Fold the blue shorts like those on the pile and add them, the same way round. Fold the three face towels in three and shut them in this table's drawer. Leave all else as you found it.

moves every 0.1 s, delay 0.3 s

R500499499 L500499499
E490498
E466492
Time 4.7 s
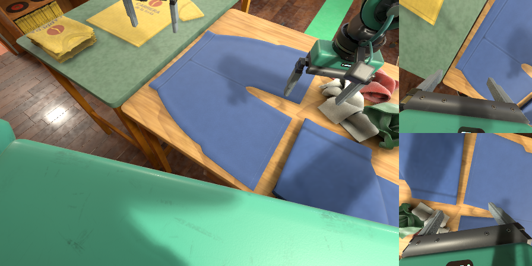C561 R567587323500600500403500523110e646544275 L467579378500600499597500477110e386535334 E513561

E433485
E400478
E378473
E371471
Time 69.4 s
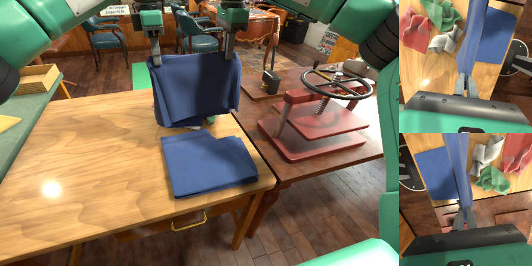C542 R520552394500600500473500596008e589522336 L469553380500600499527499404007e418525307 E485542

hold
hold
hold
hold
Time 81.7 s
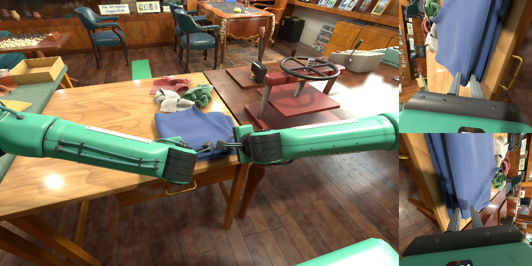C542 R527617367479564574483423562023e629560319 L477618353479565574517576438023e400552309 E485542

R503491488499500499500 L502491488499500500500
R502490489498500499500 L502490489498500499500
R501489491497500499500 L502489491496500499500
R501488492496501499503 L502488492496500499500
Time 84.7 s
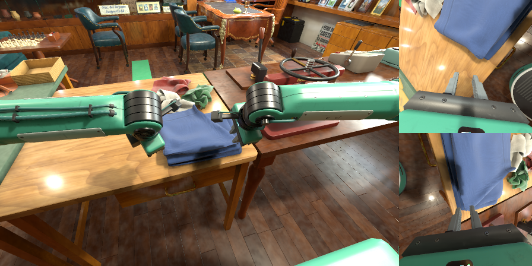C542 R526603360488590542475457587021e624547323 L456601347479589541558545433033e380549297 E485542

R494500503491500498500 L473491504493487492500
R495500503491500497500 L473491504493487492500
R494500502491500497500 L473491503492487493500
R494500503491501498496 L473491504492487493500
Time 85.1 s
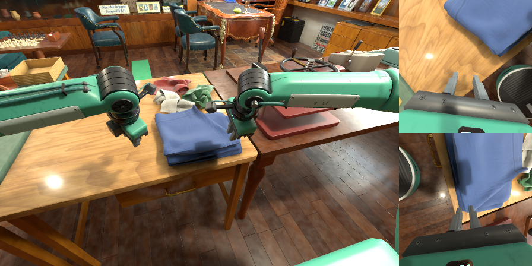C542 R524603362492596527474472593017e620546327 L443597350483595525577529443036e372550291 E485542

R495500503492501498500 L473491504493487492500e490499490
R495500503492500497500 L474491504493487492503
R494501503491500497500e484497510 L474490504493487493500
R494502503491500498497 L475491504493487493500
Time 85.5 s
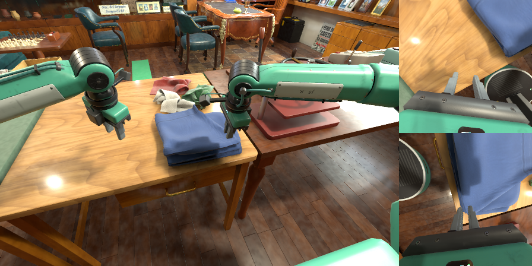C542 R522603363495599515474484595013e614545330 L433594352489599513588515455036e367550286 E485542

R496501502493500498500 L479492503494490494500
R497500501495500499500 L485494502496493496500
L492496500498496498500
R500500499
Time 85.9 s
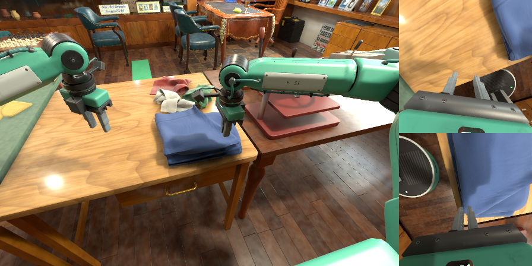C542 R519604365499600502474497596010e609544334 L423590354499600502596502471039e364550283 E485542

hold
hold
hold
hold
L501499499
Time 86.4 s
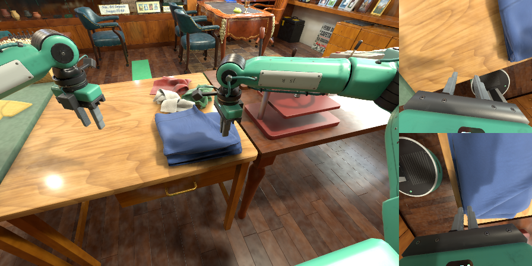C542 R519605365499600500474499596010e608545334 L421590354500600500597500474039e364550282 E485542

hold
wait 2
B503501500
B510502500
B521504501
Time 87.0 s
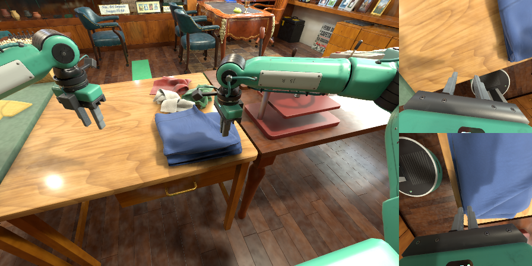C542 R519605365499600500474499596010e608545334 L421590354500600500597500474039e364550282 E485542

R499501502 B532507501
R499501502 B541509501
L499501500 B547510502
B551510502
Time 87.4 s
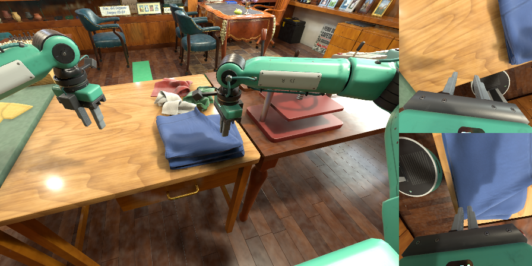C542 R519604366499600501474499596010e607545336 L421589355500600500597500474039e363551284 E485542

B552511502
B549511502
B545509501
B538508501
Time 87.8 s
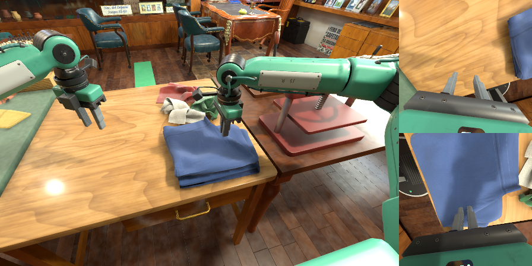C542 R519605365499600500474499596010e608545334 L421590354500600500597500474039e364551283 E485542

B529506501
B518504501
hold
hold
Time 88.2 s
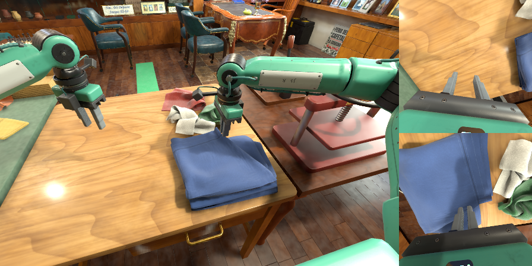C543 R519605365499600500474500596010e608545333 L421590353500600499597500474039e364550281 E485542

B500500500
E507506
E520518
E531527
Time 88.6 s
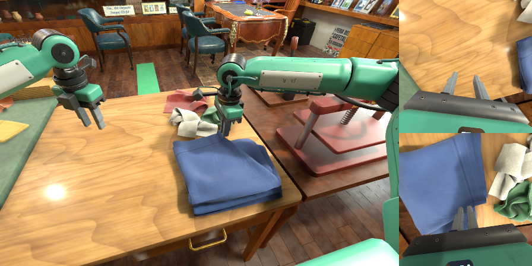C542 R519604365499600501474499596010e608545335 L421589354500600500597500474039e364550283 E485542

E527524
hold
hold
hold
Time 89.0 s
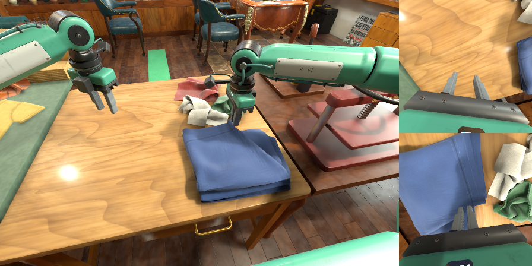C547 R532603363499600500483499599010e618543324 L434588362500600500594500465039e370549296 E491547

hold
hold
hold
R498501501
R497504503
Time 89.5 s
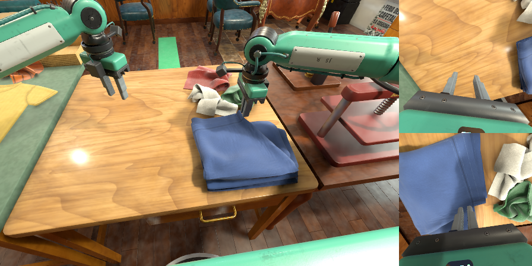C549 R535602363499600501485499599010e620542322 L437587364500600500593500463039e371548300 E492548

R495506505
R493507507
R493508508
R493509508
R493510507
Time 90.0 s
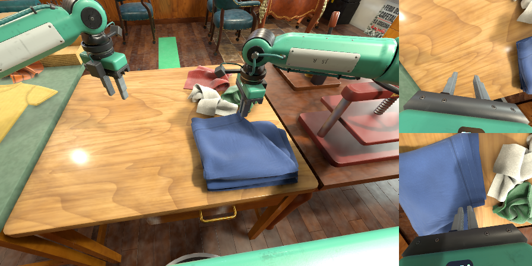C549 R533605365499600500485500599010e617544324 L437587364500600500593500463039e371548300 E492548

R493510507500500500503
R494509507500500499503
R494510507
R496511505
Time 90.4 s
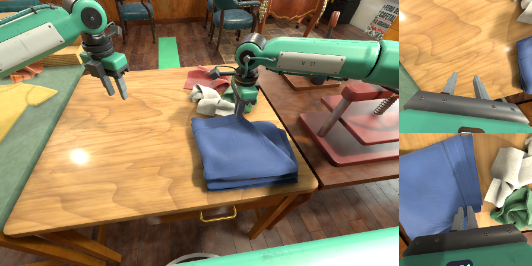C549 R531609369499600500486500599011e614546326 L437587364500600500593500463039e371548300 E492548

R498512504
R499513503
R500513502
R506509501
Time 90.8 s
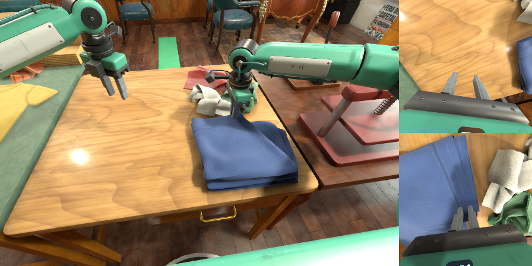C549 R529614372500600500486500599013e611548328 L437587364500600500593500463039e372548300 E492548

R511504501500501500497
R514501501500501500508
R514500501500500500500
R513500501
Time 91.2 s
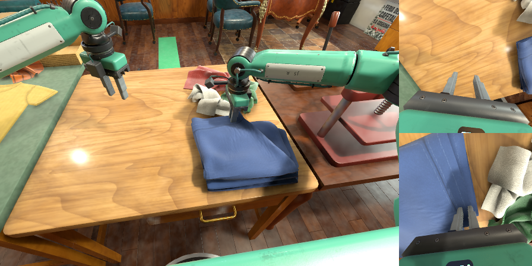C549 R530619373500600500486500599012e612550328 L437587364500600500593500463039e372548300 E492548

R509500500
R505500500
hold
hold
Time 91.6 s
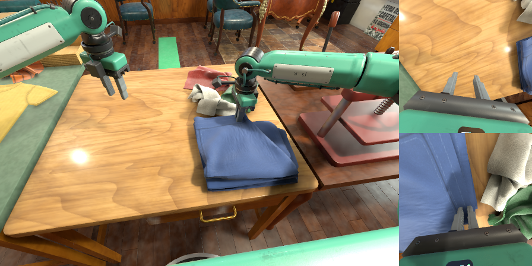C549 R535619374500600500486500599011e615551326 L437587364500600500593500463039e371548300 E492548

hold
R500500499
hold
R500501499
hold
R501501499
hold
R500502499
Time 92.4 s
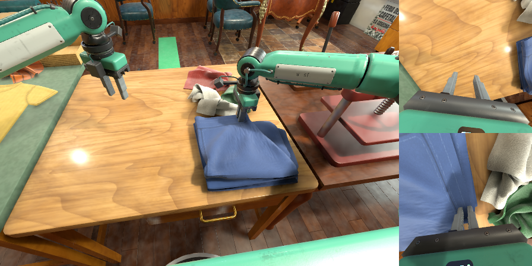C548 R536619374500600500486500599011e615551326 L437587364500600500593500463039e372548300 E492548

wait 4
R501501499
hold
hold
hold
R500502499
hold
hold
R501495499
R501490500500499500506
R499484501500497500500
R494479502501495500506
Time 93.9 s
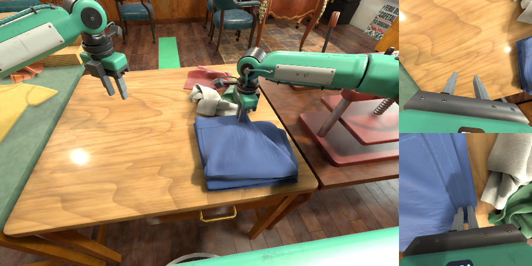C549 R536618374500600500486500599011e615551326 L437587364500600500593500463039e371548300 E492548

R487481504501493500500
R481485506500493500505
R478488508500493500500
R479489508500494500500
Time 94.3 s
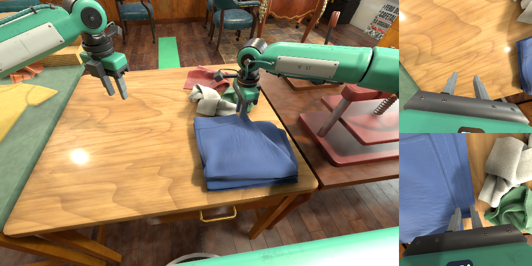C548 R532611376500600500478500597028e614548327 L437587364500600500593500463039e371548300 E492548

R483492506500495500500
R487494504500496500500
R493496501
R498498500501500500503
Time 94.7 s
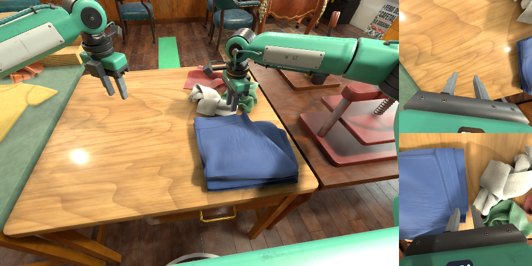C549 R524607379500600500470500595028e606546331 L437587364500600500593500463039e372548300 E492548

hold
R501499499500500500500
hold
hold
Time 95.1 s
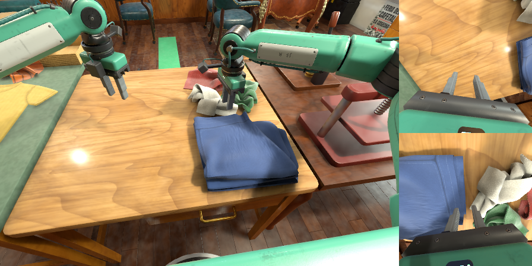C549 R523607379500600500469500595031e604546332 L437587364500600500593500463039e371548300 E492548

R501499502500503500500
R503500505500507500500
R505501508500511500500
R506501510500514500500
R506502511500515500500
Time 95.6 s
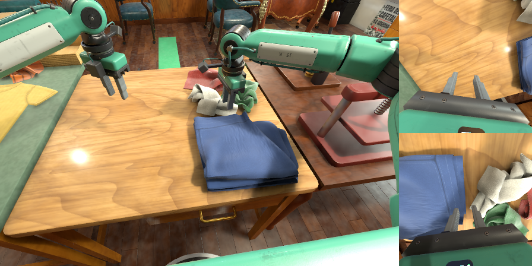C549 R524607380500600500474500596031e604546332 L437587364500600500593500463039e371548300 E492548

R506503510501515500500
R505503509501516500500e496500502
R505504507500516500500e496500502
R504506506500515500500e496501502
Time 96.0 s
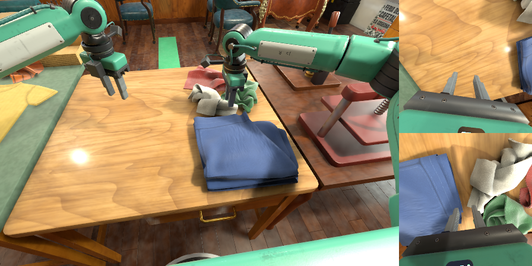C549 R526608385500600500495500600031e604547332 L437587364500600500593500463039e371548300 E492548

R504509505500514500500e497505502
R504515505500512500500
R504520503500509500500
R503519501501507500500
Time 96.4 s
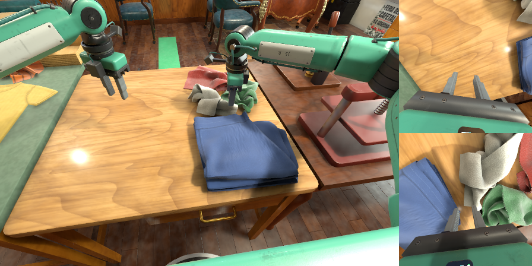C549 R528610388500600500515500599031e603547332 L437587364500600500593500463039e371548300 E492548

R502513500501505500500
R501507499
hold
hold
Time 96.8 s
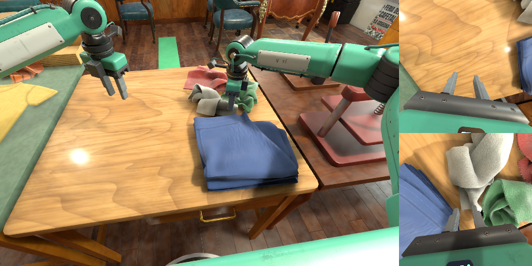C549 R529618390500600500528500596031e603551333 L437587364500600500593500463039e371548300 E492548

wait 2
R500500498
R501502497500501500500
R502504495
R502506494500502500497
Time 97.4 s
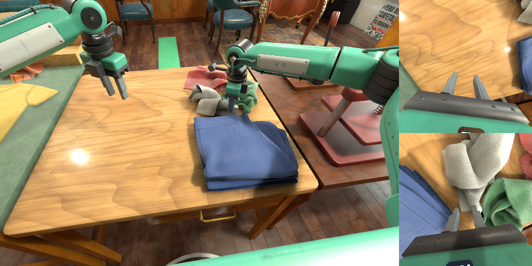C549 R529620390500600500529500596031e603551333 L437587364500600500593500463039e371548300 E492548

R503507494
R503508496500502500500
R502508498
R501509499
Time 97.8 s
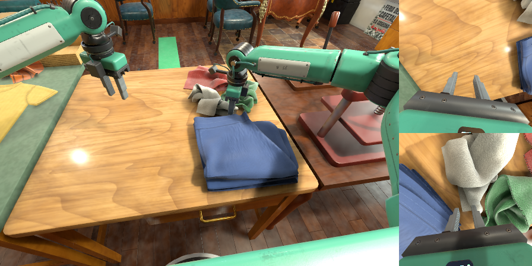C549 R530623388500600500531500595028e604552332 L437587364500600500593500463039e371548300 E492548

R501507502
R501505504
R502503504
R502501503
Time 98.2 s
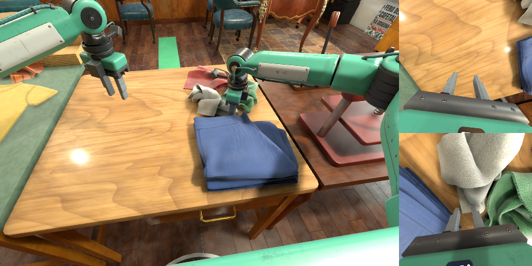C549 R531626388500600500532500595028e605554332 L437587364500600500593500463039e371548300 E492548

R501501502
hold
hold
hold
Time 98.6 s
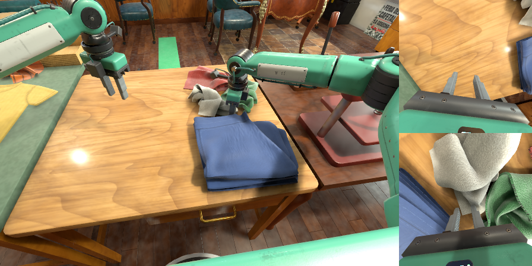C548 R531627390500600500532500595028e604555333 L437587364500600500593500463039e371548300 E492548

hold
hold
R501502499
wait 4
R501503499
hold
R501502499
R501502499500500499492
hold
hold
R500502498499500500503
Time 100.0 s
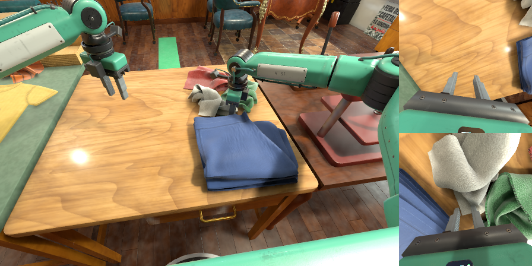C548 R531627390500600500532500595028e604555333 L437587364500600500593500463039e372548300 E492548

R500502498499500500496
hold
R500503499
hold
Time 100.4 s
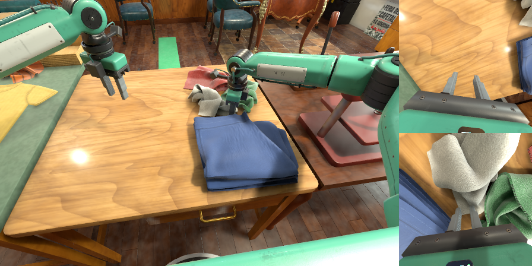C548 R531627390500600500533500595023e604555333 L437587364500600500593500463039e372548300 E492548

R500502498500500500494
hold
hold
hold
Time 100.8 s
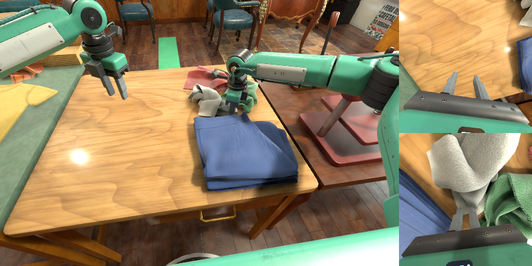C548 R531627390500600501533499594010e604555333 L437587364500600500593500463039e371548300 E492548

R500503498499499500497
hold
R500502498499500500504
hold
R501503498500500500495
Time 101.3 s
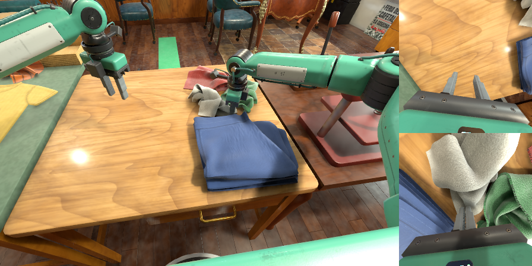C548 R531627390500600501532499595003e604555333 L437587364500600500593500463039e371548300 E492548

hold
R500502498
hold
hold
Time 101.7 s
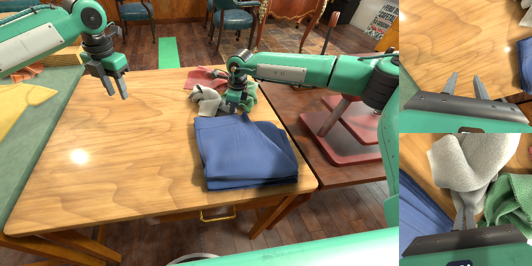C548 R531627390500600501532499595000e604555333 L437587364500600500593500463039e372548300 E492548

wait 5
R500495499499498500510
R500490499499496500515
R500485499499492501500
R500481498499488501504
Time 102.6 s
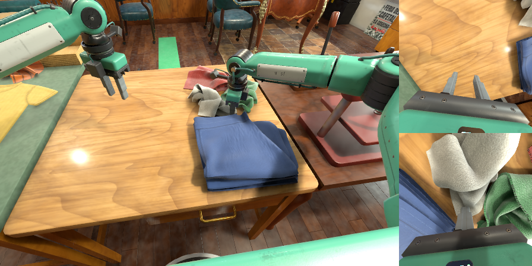C549 R531626390500600500531500595015e604555333 L437587364500600500593500463039e371548300 E492548

R500485498500485500500
R499491498500483500503
R498494498500482500500
R497495497500482500504
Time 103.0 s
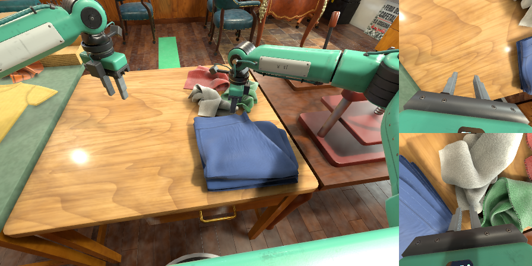C549 R531620390500600500515500599019e604552332 L437587364500600500593500463039e371548300 E492548

R496495496500482500500
R496495496500482500504
R496495497500482500500
R495495497500482500504
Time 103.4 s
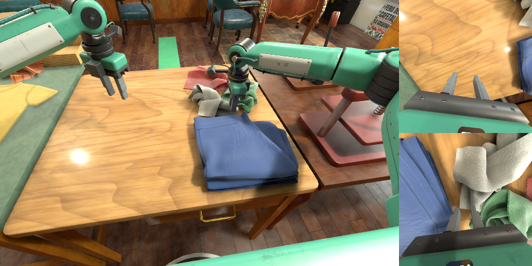C549 R530618389500600499488501599026e604552332 L437587364500600500593500463039e371548300 E492548

R496496497500482501500
R497497497500482501500
R498498497500482500500
R498498497500482500503
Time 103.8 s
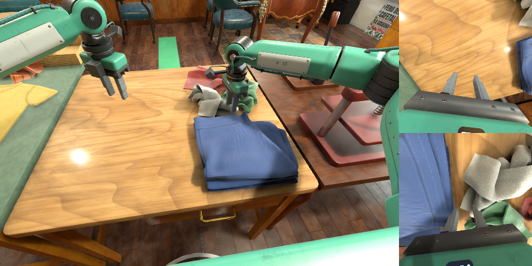C549 R528616388500600500462500592034e604552333 L437587364500600500593500463039e372548300 E492548

R498499498500482500500e496500502
R499500498500482500500
R499500498500482500500
R499501498500482500500
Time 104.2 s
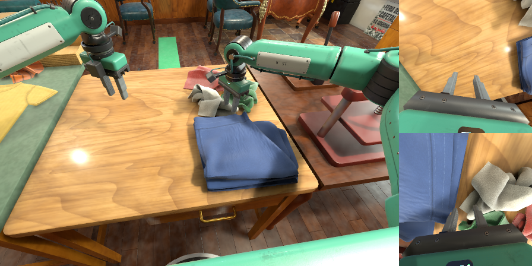C549 R527616387500600500438500579037e603552333 L437587364500600500593500463039e371548300 E492548

R499501498500482500500
R499502498500482500503
R499502499500482500500
R499503499500482501500
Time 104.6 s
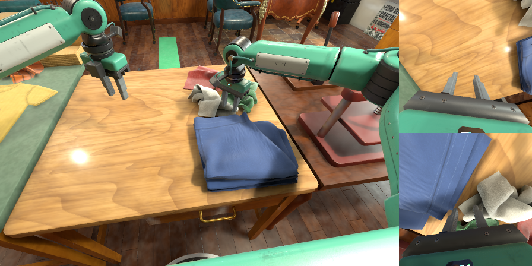C549 R527617387500600500417500556037e603552333 L437588364500600500593500463039e371548300 E492548

R500502499500485501500
R500502499500490500500
R500500499500495500500
hold
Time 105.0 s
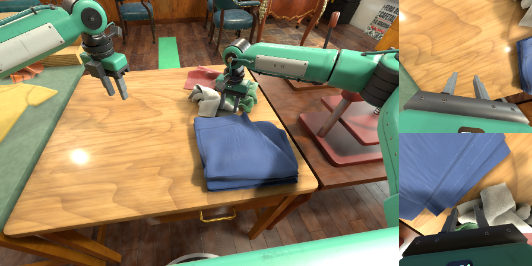C549 R527619387499600500407500537040e603554333 L437588364500600500593500463039e371548300 E492548

hold
R500499499
hold
R500502500500499500500
R501505501500498499500
R502508502500497499500
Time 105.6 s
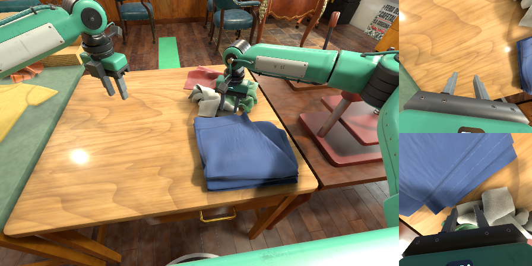C549 R527619387499600499405500532040e603554333 L437588364500600500593500463039e371548300 E492548

R502510502501496500500
R502512502501496500500
R502512501e497504501
R501510500500499500500
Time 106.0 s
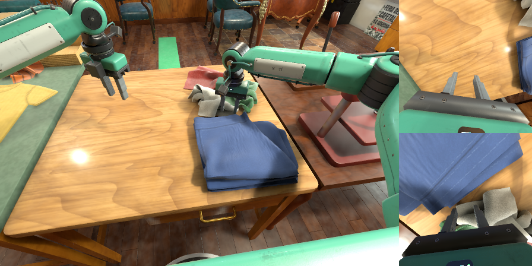C549 R527622388500600500404500528040e603556333 L437588364500600500593500463039e372548300 E492548

R500506500
hold
R500500499
hold
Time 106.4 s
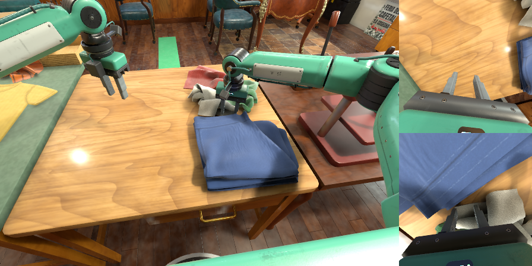C549 R528627388500600500403500526040e602556333 L437587364500600500593500463039e372548300 E492548

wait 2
R500500499
R500502499
R500503499
R500503499
hold
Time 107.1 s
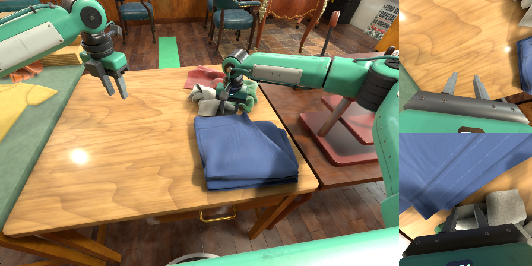C549 R527627388500600500403500526040e602557333 L437587364500600500593500463039e371548300 E492548

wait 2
R500503499
hold
R500502499500500500490
R501502499500500500490
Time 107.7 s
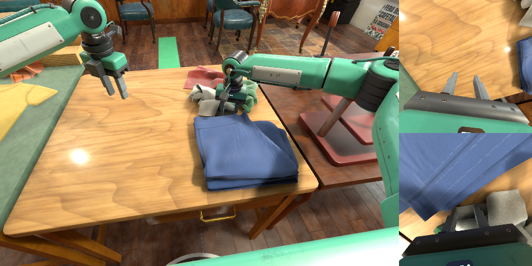C548 R527628389500600500403500526040e602557334 L437587364500600500593500463039e372548300 E492548

R501502499500500499503
hold
R500503499499500500490
R501503499499500500490
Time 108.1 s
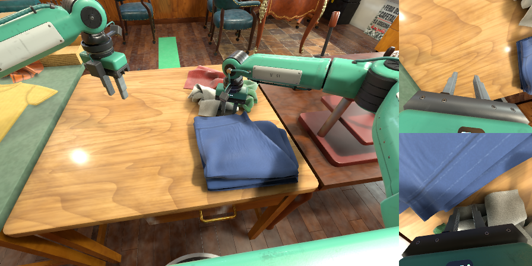C548 R527628389500600500403500526033e602557334 L437587364500600500593500463039e372548300 E492548

R501502499500500500490
R501502499500500499503
hold
hold
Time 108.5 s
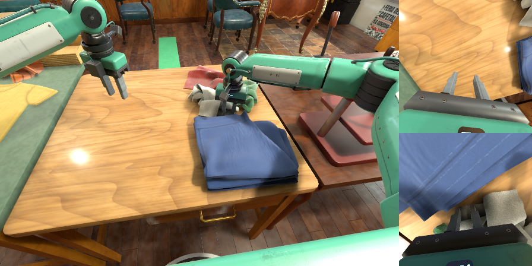C548 R527627389500600500403500526017e602557334 L437587364500600500593500463039e372548300 E492548

hold
hold
R501502499500500500490
R501503499500500500490
